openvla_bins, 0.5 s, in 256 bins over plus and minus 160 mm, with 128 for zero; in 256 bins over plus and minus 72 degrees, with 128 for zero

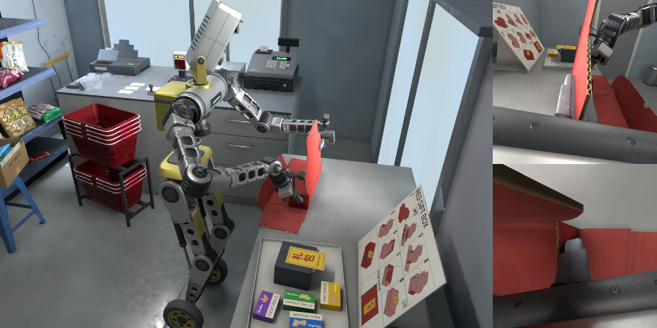R 200 135 1567, 55 60 58, -6 72 -69, 0. L 298 -69 1712, -27 46 -84, -95 -1 30, 3. Base. Camera 1801, 1 -87 -49

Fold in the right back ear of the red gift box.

156 107 162 101 141 140 0 128 128 128 128 128 128 0 128 128 128
